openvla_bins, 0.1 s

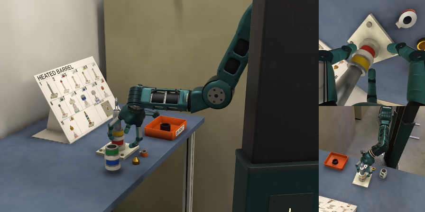R -133 116 1491, -33 77 54, -20 51 -84, 70, tips 0 -43 152, 38 22 152, -38 22 152. Base. Camera 652, 0 -95 -32

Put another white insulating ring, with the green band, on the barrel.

138 129 112 128 124 125 122 128 128 128 128 128 128 128 128 128 128 128 128
